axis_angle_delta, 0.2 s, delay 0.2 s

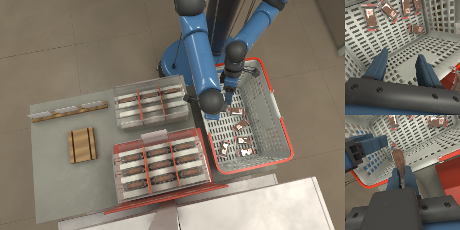R 516 211 329, -27 9 -96, 90 37 -22, 12. L 404 247 237, 39 29 -88, 90 10 43, 56. Base. Camera 828 198 1210, -23 -13 -96, -48 88 0

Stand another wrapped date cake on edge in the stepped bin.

right position: 2.5 -0.7 2.6; rotation: -0.57 -0.78 0.26 17.2; gripper: 1.2
left position: -1.1 2.3 -5.4; rotation: -0.29 0.73 0.62 16.0
base: 0.0 0.0 0.0
